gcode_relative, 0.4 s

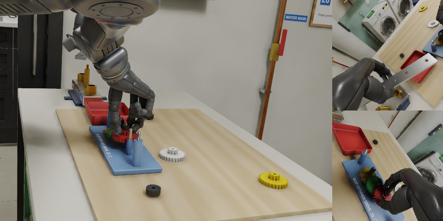R 439 -26 69, 0 0 -100, 87 49 0, 24, tips 15 26 124, 24 65 126, 6 66 125, -10 40 66, -22 39 59. L 424 322 182, 0 0 -100, -94 35 0, 23, tips 15 -28 124, 24 -65 126, 6 -66 125, -10 -43 56, -22 -42 51. Base. Camera 194 -827 355, 37 89 -28, 93 -36 10

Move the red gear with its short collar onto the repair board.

T1 G91 G1 X-0.4 Y0.0 Z-0.9 A0.0 B0.0 C0.0 S10.2
T1 M100 (thumb) 0.2 4.6 0.1
T1 M100 (index) 0.1 -7.5 0.1
T1 M100 (middle) 0.8 -6.4 0.1
T2 G91 G1 X0.0 Y0.0 Z0.0 A0.0 B0.0 C0.0 S7.6
